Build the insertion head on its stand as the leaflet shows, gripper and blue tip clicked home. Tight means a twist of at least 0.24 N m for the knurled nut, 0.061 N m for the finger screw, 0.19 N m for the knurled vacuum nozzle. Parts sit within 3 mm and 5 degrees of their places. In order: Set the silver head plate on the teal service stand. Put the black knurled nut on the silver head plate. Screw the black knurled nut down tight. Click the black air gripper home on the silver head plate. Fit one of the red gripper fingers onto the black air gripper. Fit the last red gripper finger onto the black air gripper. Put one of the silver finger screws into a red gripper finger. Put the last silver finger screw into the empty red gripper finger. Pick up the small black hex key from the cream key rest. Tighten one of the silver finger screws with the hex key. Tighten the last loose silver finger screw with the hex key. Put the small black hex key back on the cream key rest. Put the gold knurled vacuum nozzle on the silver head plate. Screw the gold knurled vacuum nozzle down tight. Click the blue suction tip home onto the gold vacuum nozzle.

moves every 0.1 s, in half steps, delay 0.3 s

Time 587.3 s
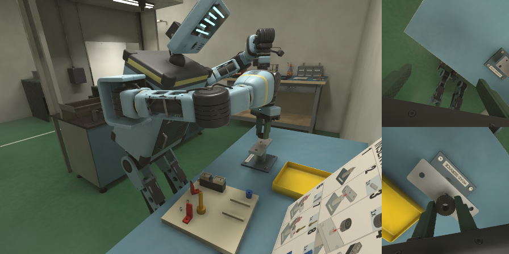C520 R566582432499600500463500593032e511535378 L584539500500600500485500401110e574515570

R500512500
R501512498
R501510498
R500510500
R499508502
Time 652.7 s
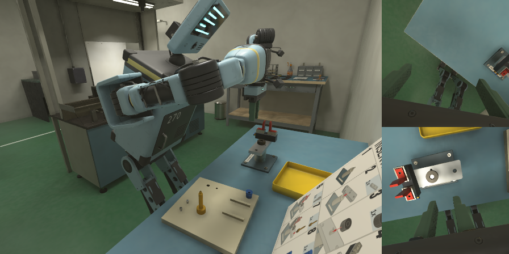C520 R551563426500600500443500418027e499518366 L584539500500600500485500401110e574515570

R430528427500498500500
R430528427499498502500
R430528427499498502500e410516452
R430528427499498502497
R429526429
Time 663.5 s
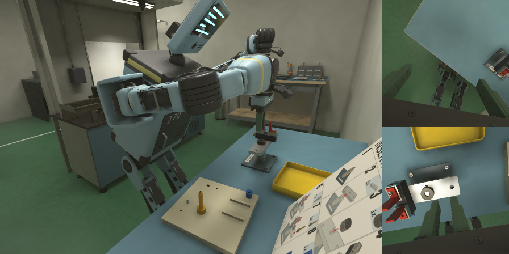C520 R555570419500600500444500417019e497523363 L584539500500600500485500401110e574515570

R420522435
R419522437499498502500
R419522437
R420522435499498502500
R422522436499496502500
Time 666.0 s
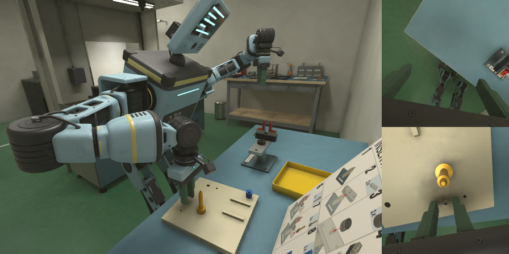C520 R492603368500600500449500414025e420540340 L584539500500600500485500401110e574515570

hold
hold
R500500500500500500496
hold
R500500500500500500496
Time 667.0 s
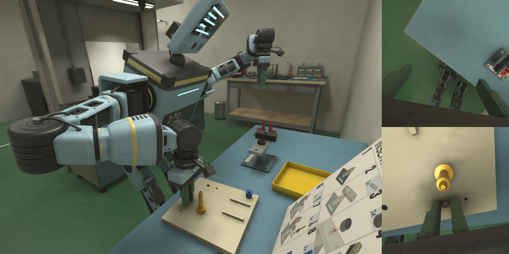C520 R492604368500600500449500414013e420541340 L584539500500600500485500401110e574515570

R500500500500500500497
hold
hold
hold
R500500500500500500497
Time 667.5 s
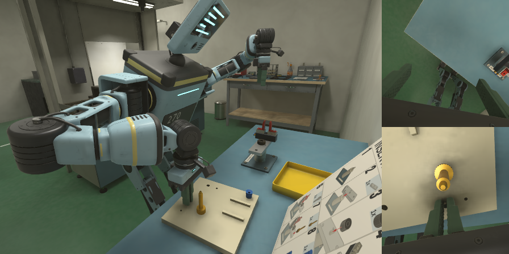C520 R492604368500600500449500414007e420541340 L584539500500600500485500401110e574515570

hold
hold
R502468501500498500500
R508436507500492500500e508478498
R526422527500472500500e537472492
R544426547502450501500
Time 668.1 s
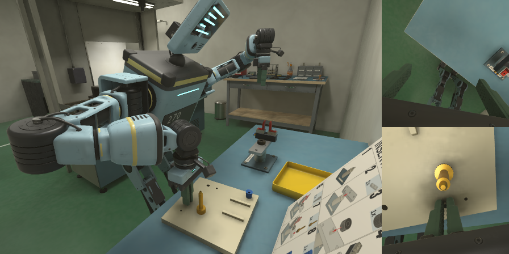C520 R492602368500600500449500414007e420540340 L584539500500600500485500401110e574515570

R561444562502432501500
R571462571500420500500
R575470578500416500500e623478504
R575470578501416498500
R573470577501416498500
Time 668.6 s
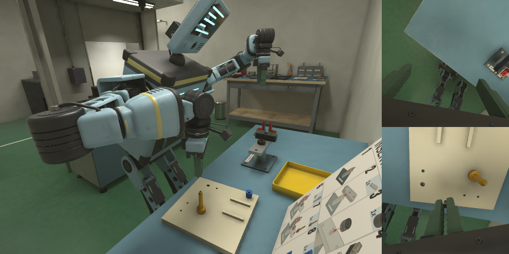C520 R505585382500600500498500400007e441534338 L584539500500600500485500401110e574515570

R573472577502416501500
R573472577502416501500
R575470578501414498500e603482550
R573470577501414498500e593482554
R573470577501416498500e589486561
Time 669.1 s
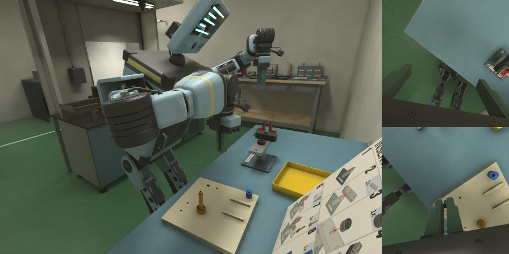C520 R525577403499600500571501429007e474529346 L584539500500600500485500401110e574515570

R573472577501416498500e584488567
R573470577501416498500e578486573
R575470578501414498500
R575472578501414498500
R573472577501414498500
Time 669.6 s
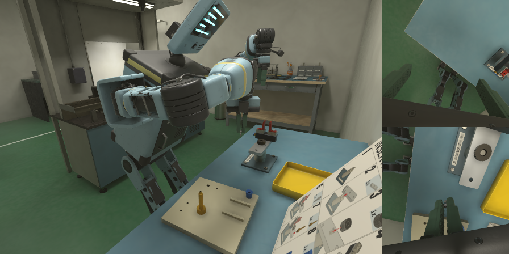C520 R545568424500600500600500503007e498525364 L584539500500600500485500401110e574515570

R570478573501418498500
R561502562501430498500
R547530550501444498500
R528550526499466497500
R513552510
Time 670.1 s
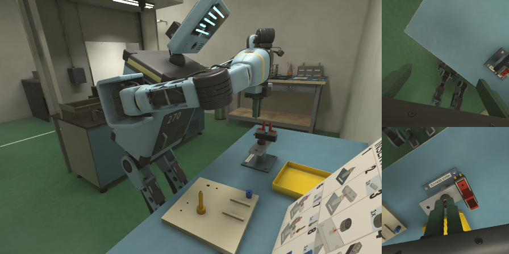C520 R564563444499600500570500571007e514523388 L584539500500600500485500401110e574515570

R502534501500498500500
hold
hold
hold
R503504499501500498500
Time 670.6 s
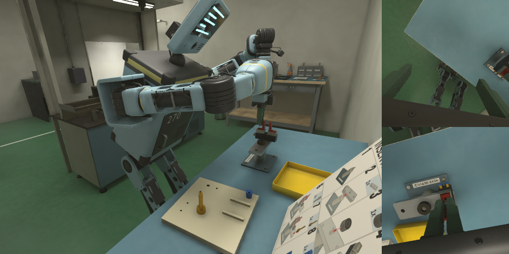C520 R568573448499600500558501582007e517528392 L584539500500600500485500401110e574515570

R503508499
R501510498
R500508500
R500506500
R500506500
R500508500
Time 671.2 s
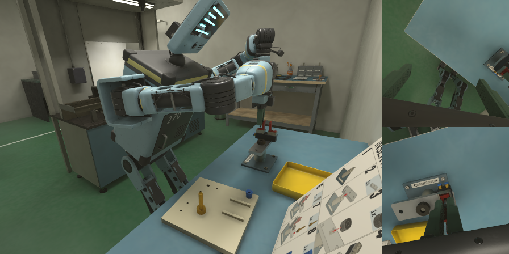C520 R568574448500600500558500582007e517529391 L584539500500600500485500401110e574515570

R500506500
hold
hold
R500508500
R500514500
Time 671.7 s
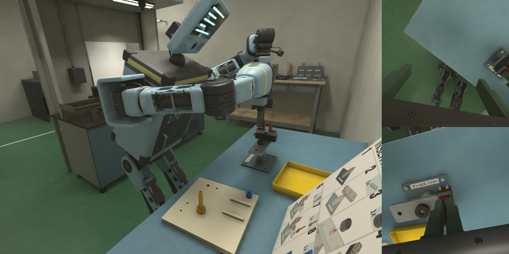C520 R568576448500600500558500582007e517530391 L584539500500600500485500401110e574515570

hold
hold
R501502498500500500512
hold
R500500500
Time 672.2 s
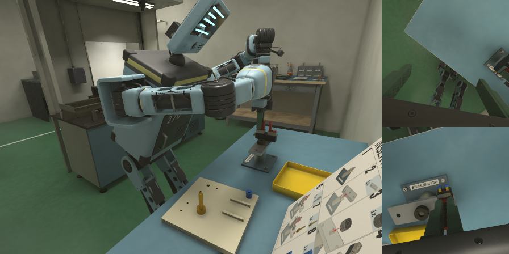C520 R568578448500600500558500582007e517531391 L584539500500600500485500401110e574515570

hold
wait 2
R499468497500502500500
R492438490500508500500
R470436468500526500500
R448452443500546500500
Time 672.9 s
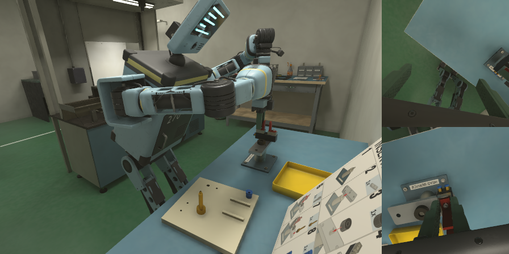C520 R568577448500600500558500581019e516530391 L584539500500600500485500401110e574515570

R433476425499558502500
R428498419499564502500
R426510418499568502500e436500412
R424510417499568502500e426498413
R424510417500568500500
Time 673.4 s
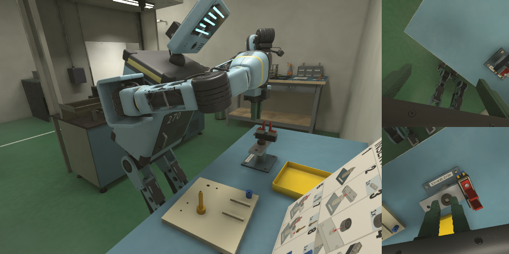C520 R556565435501600500583500555019e506525374 L584539500500600500485500401110e574515570

R424512417500568500500
R424510417501568503500
R424510417501568503500
R426510418499566502500
R426510418499566502503e394500455
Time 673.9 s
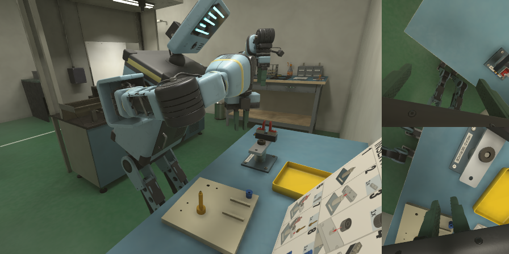C520 R536567412501600500600499494019e484526352 L584539500500600500485500401110e574515570

R426510418501568503500
R424508417501566503500
R424508417499566502500
R426510418499566502500
R426510418499566502500
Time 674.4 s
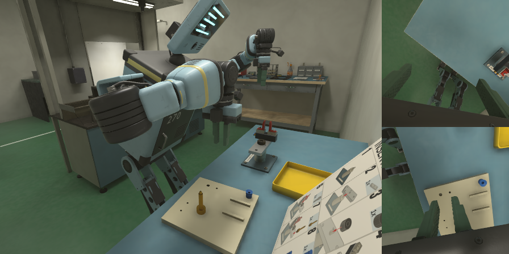C520 R515570390500600500576500435022e453528340 L584539500500600500485500401110e574515570

R426508418500566500500
R425508420500566500500
R425510420499566502500
R428510419499566502500
R428508419499566502500
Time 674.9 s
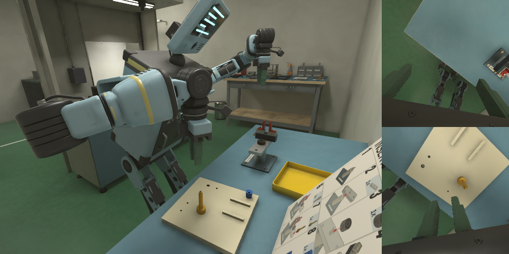C520 R495572367500600501523501403022e421533340 L584539500500600500485500401110e574515570

R426508418499566502500
R426510418497566501500
R426510418500566500500
R426508418500566500500e449510530
R428508419499566502500e458512526
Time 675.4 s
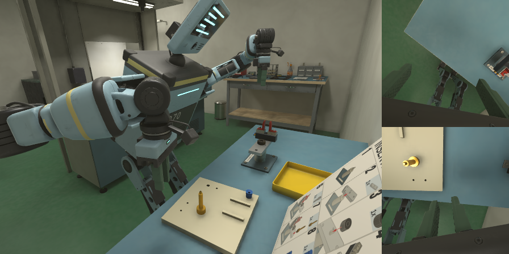C520 R474575344500600500460500408022e397536349 L584539500500600500485500401110e574515570

R428508419499566502500e467508524
R426510418499566502500e474504519
R425512420499566502500
R428508419497566501500
R426508418497566501500
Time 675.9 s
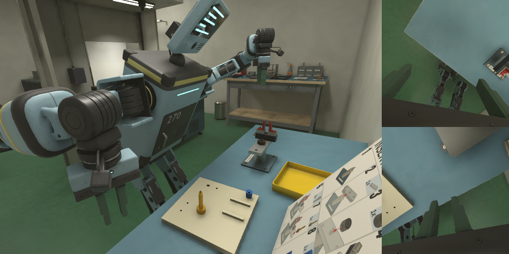C520 R454577322500600501413500450022e386538357 L584539500500600500485500401110e574515570

R428508419500566500500
R428510419500564500503e512500488
R430512418499564502500e518502485
R434516423499562502500e522500483
R447534437497550501500e519498484
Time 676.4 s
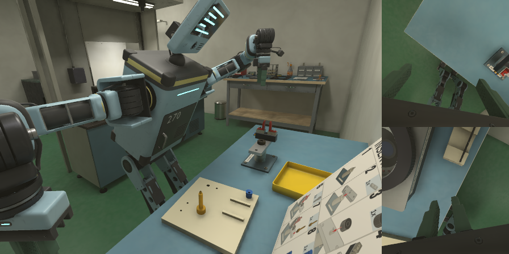C520 R433580299500600501401500512022e385537358 L584539500500600500485500401110e574515570

R462552454497536501500e514502488
R481558474499520502500
R496554488
R499532497
R502510501498500499500
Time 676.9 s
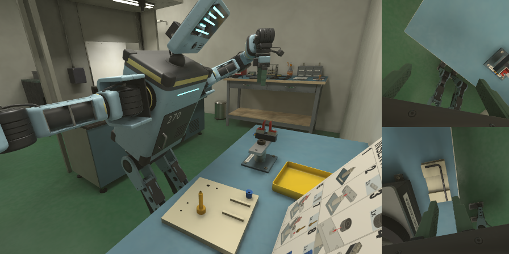C520 R418589283500600501417500556025e390538354 L584539500500600500485500401110e574515570

hold
hold
R504516500
R506534501500498500500
R505542503
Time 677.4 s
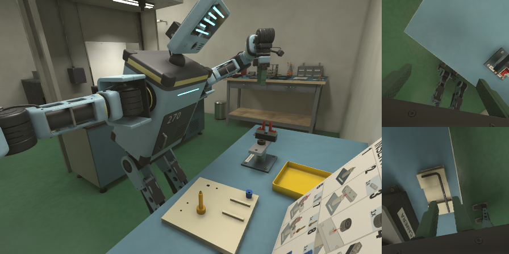C520 R418595282500600500418500557025e390538354 L584539500500600500485500401110e574515570

R505542503
R503536502
R502528501
R500516500
R500504500
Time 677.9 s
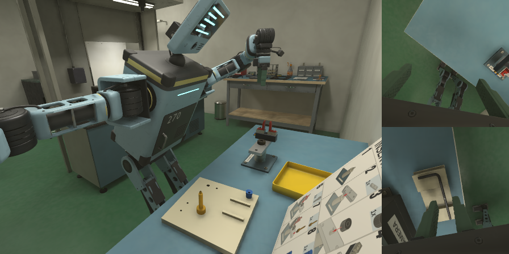C520 R419604283500600501417500556025e391538353 L584539500500600500485500401110e574515570

hold
hold
R500500500500500500475
hold
hold
hold
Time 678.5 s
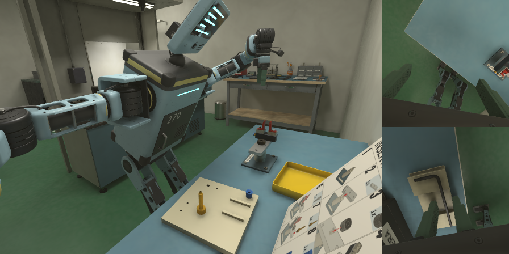C520 R419607283500600500417500556025e391538353 L584539500500600500485500401110e574515570

hold
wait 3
R502470501500498500500
R508438507500494500500
R522424525502484497500
R539424544506472494500e481504512
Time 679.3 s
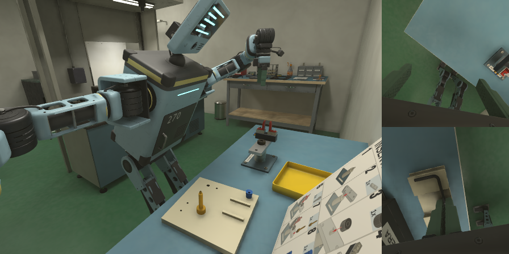C520 R419607283500600501417500556003e391538354 L584539500500600500485500401110e574515570

R554438561508460491500
R566456573510450487500
R569464579511446486500
R571464580509448485500
R572466578508448484500e496504502
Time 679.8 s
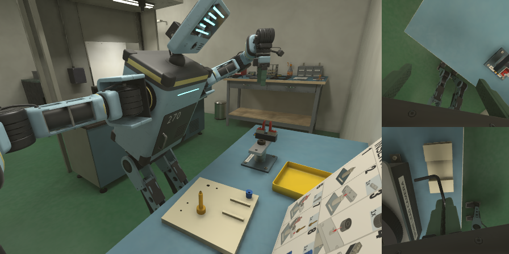C520 R429588293505600504406503533003e386538357 L584539500500600500485500401110e574515570

R572466578507448481500e500508500
R572464578505448480500e500506500
R571464580503448479500e505504496
R574464579505448477500
R574466579503450476500
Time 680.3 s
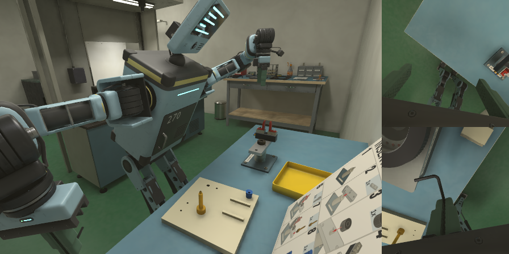C520 R448578315515598515403517485003e385539358 L584539500500600500485500401110e574515570

R574464579501450475500
R574462579501450475500
R574462579499450474500
R572464578498452473500
R572464578496452472500
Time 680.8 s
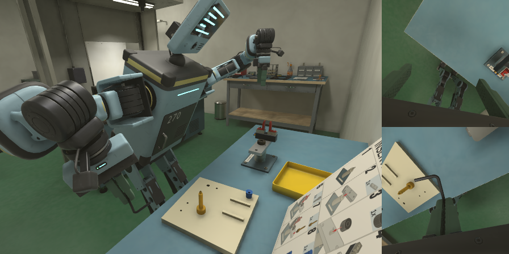C520 R468568337525593526426536443003e388538355 L584539500500600500485500401110e574515570

R574462579495452469500 L498498496500494500489
R572462578495454469500 L487490471494464506500
R570464577495456469500 L475480441487430513481
R572464578494456468500 L467472427485414517500e506468466
R572462578492456467500 L467470424488408521489
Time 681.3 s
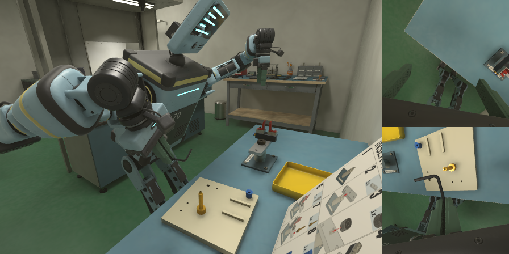C520 R487558358534587536470546417003e397535349 L583539499499600499490499400101e575514569

R570462577491458464500e557480479 L466472425488408523500
R570462577491460464500e558474481 L467472424491410527488e501480487
R572462578489460463500 L467470424492410533500e502474466
R570462577489462463500 L467472424495410535489e500472465
R571460576488462462500 L467470424496412537500e503478464
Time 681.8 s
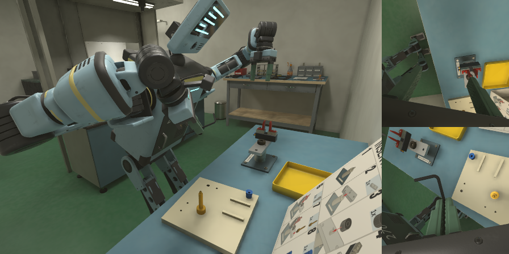C520 R506548380542578545520540411003e413530343 L574531479488598482567495426070e576505560

R571462576486464461500 L467470424499414541489e507488462
R572464578486466461500 L467470424501416545500e502482462
R571466576488468462500 L467472424504418547489
R565480570489474468500 L465476423505420550500e503488460
R560498564491480476500 L463486422508426549496e506496459
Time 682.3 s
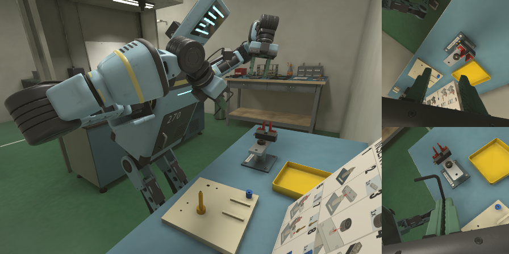C520 R525537401550569553561515422003e434523339 L565523458475590465596527499043e577499549

R553516555495488485500 L465508427507444539500e505496461
R545528546498496492500 L467528438503464525500e504496467
R538534537 L472540453501482514500e504502474
R531532530499500497500 L479540469
R517520518 L489526484
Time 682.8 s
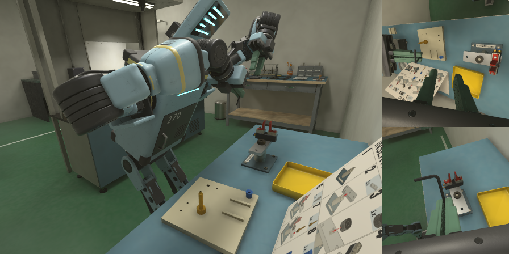C520 R541536419553562558576494436003e454521341 L555521438466581451560558555028e577496538

R506506506 L496506495500500500500
hold
hold
L497514489
L493528477
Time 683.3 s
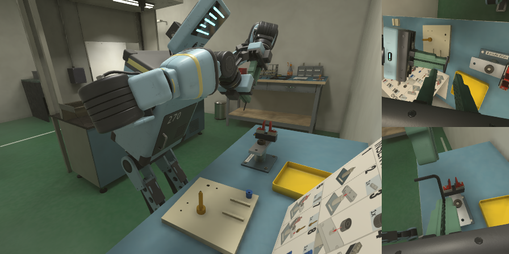C520 R547541424555561558576492436003e460521342 L551527432465579450554561558028e578497535

L489534472
L488532477
L487530478
L489526484500500500500
L494516491
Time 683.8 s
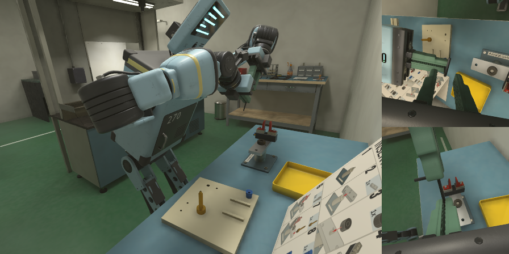C520 R547542424554561558576492436003e459521342 L549533427465579450554561558028e579498530

hold
R500500500
hold
L500500500500500500472
hold
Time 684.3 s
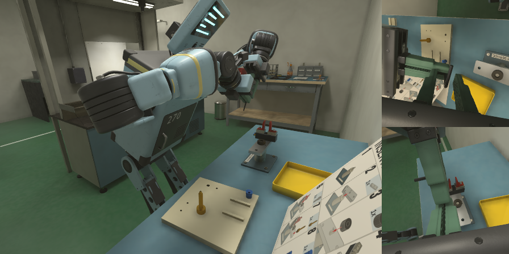C520 R547541424554561558576492436003e459521342 L547537424465579450554561558028e579499528

hold
hold
hold
hold
R500500500500500500525
hold
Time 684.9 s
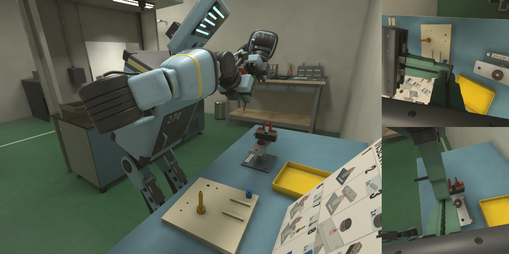C520 R547542424555561558576492436003e459522342 L547537424465579450554561558004e579499528

hold
hold
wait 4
R484482483
R468464464
R452454448
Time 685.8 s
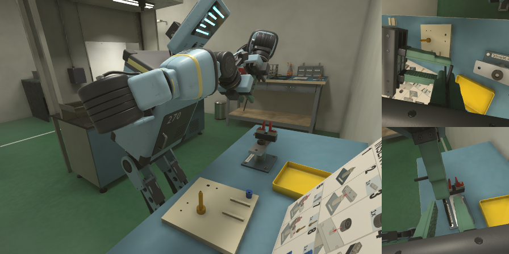C520 R547542424555561558576492436028e459522342 L547537424465579450554561558004e579499528

R447454440
R454466442
R464482451e448506497 L505502503504496500500
R482494473e469498500 L522510522526472504500
R494498491e488498500 L539516544547446507500
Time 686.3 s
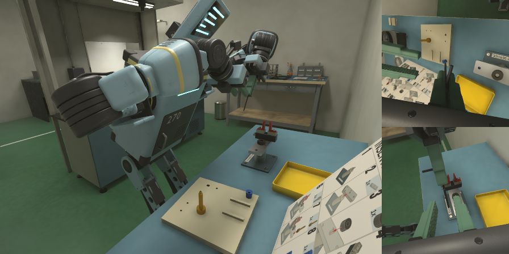C520 R536531412555561557576492436028e444523339 L547537424465579450554561558004e579499528

R500500500 L551520559556430504500e477460500
L556522562558422500500e488482493
L558526563555416494500e496494488
L554528561552416487500e500502484
L546542551540428484500e500502484
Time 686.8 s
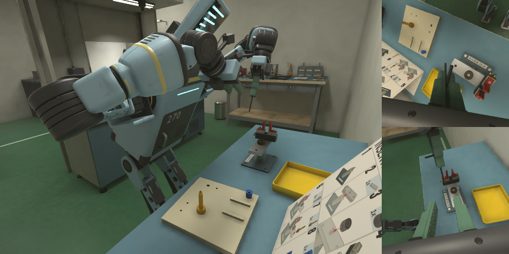C520 R533530407555561558576492436028e440523339 L556541434479593469520536591004e575492528

L533556539527448486500
L519556523515470490500
L506550509507488497500
L502530501
hold
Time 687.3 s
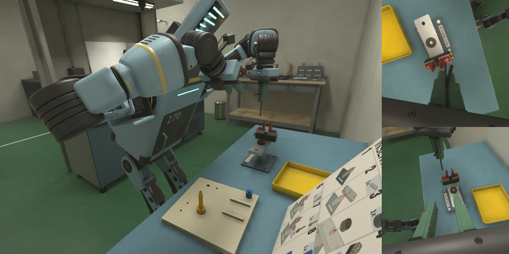C520 R533530407555561558576492436028e440523339 L568553448499600498461501592004e575492525

L500500500
hold
hold
L499510495
L497518489
L496518491501500498500
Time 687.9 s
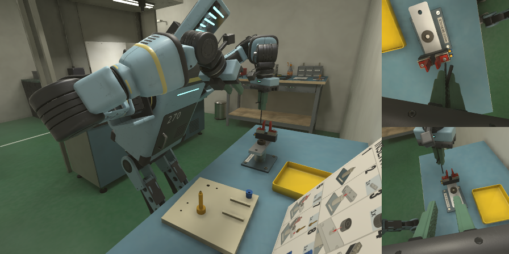C520 R533530407555561558576492436028e440523339 L569558448500600500458500591004e576494525

L499514495
L499512497
L500510500
L500510500
hold
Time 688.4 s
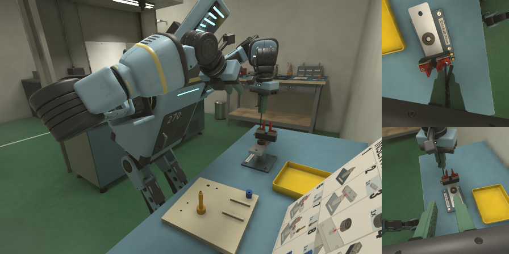C520 R533530407555561558576492436028e440523339 L568562446500600500458500591004e577495522

hold
L499506502
L499502506
hold
hold
L499506502502502501500
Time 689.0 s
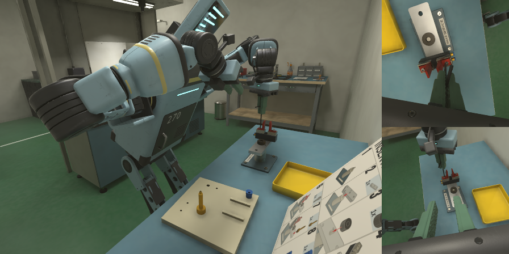C520 R533530407555561558576492436028e440523339 L568562447501600500458501591004e577495523

L499508502
L500504500
hold
hold
L500502500500528500500
